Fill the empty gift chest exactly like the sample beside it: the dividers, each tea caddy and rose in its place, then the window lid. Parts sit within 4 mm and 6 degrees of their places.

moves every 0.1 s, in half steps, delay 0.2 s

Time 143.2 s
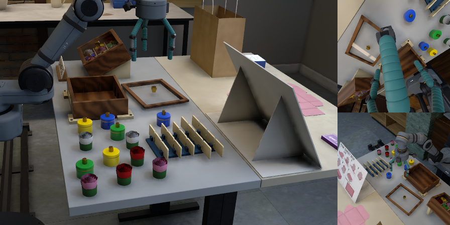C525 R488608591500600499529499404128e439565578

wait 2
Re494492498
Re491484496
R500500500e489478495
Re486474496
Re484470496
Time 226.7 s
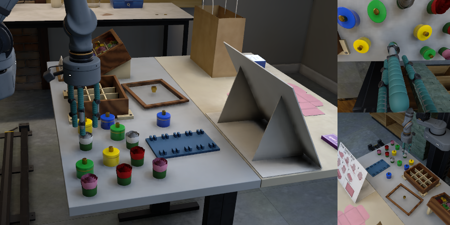C525 R445638515500600499589500455051e429508507

R504506502
R503516499e506514500
R501524498e508520501
R498526499e511522505
R499524502e512520507
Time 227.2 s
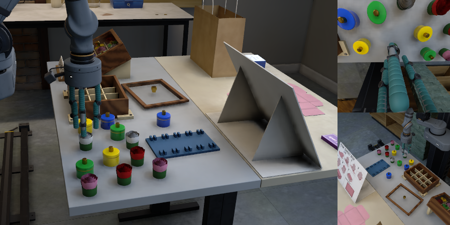C525 R445640515500600499589500455051e430511507

R499516502
R500504500
hold
R498500499500500500486
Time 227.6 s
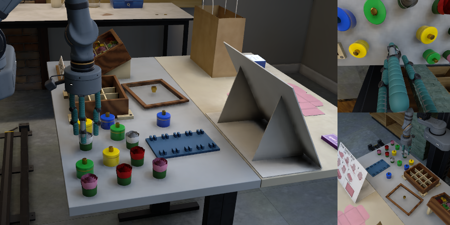C525 R445645515500600499589500455051e432514509

hold
R500500500
hold
hold
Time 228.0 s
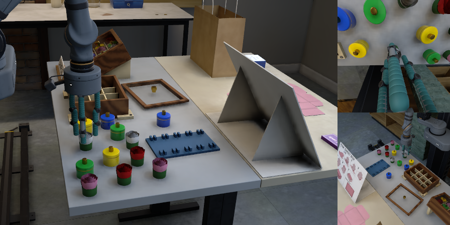C525 R445644515500600499589500455042e432514509

hold
R500500500500500500497
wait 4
R500480500e481488488
R500458500e458474476
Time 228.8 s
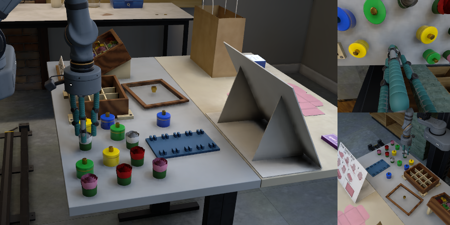C525 R445644515500600499589500455038e432514508

R499436502e438462467
R500422506502500501500e435462464
R495428528
R488446554501500503500
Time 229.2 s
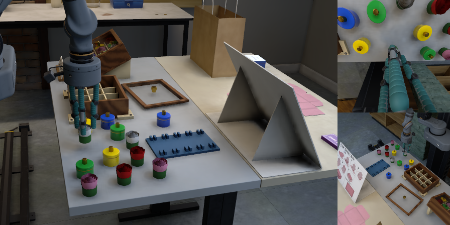C525 R445634515500600499589499455038e420506502

R483470582500500504500
R478488599502500505500
R475496605504500506500
R474500606504500506500
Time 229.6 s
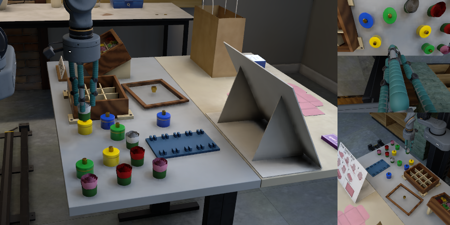C525 R442624529499600500589501455038e416503507

R474500608504500506500
R474500608504500506500
R475500605504500506500
R475502605504500506500
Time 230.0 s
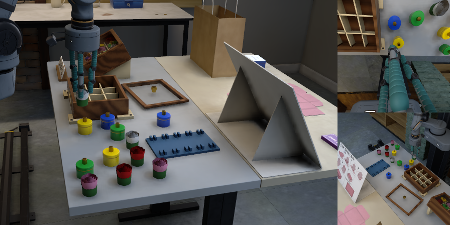C525 R437623552495600502589505454038e419506521

R474502606504500506500
R474500606504500506500
R475500605505500504500
R476500603507500505500
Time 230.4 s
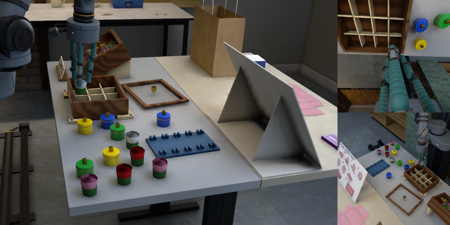C525 R432624576490599503588510454038e421510537

R477500601507500505500
R480500594505500504500
R484500574503500503500
R490500550
